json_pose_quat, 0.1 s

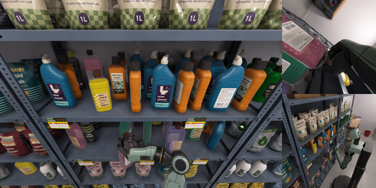R 488 73 1030, 83 55 3, -55 83 0, 25, tips 21 33 148, 31 77 150, 8 77 149, -14 52 68. Base. Head 0 31. Camera 121 0 1512, 85 0 -52, 0 -100 0
{"arm": {"position": [0.488, 0.073, 1.030], "rotation": [0.689, -0.202, 0.665, 0.207], "gripper": 0.025, "thumb": [0.021, 0.033, 0.148], "index": [0.031, 0.077, 0.150], "middle": [0.008, 0.077, 0.149], "ring": [-0.014, 0.052, 0.068]}, "base": [0.000, 0.000, 0.000], "head": [0.000, 0.550]}

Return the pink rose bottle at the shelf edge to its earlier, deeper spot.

{"arm": {"position": [0.466, 0.104, 1.032], "rotation": [0.681, -0.225, 0.656, 0.237], "gripper": 0.010, "thumb": [0.021, 0.061, 0.139], "index": [0.029, 0.062, 0.145], "middle": [0.007, 0.065, 0.145]}}
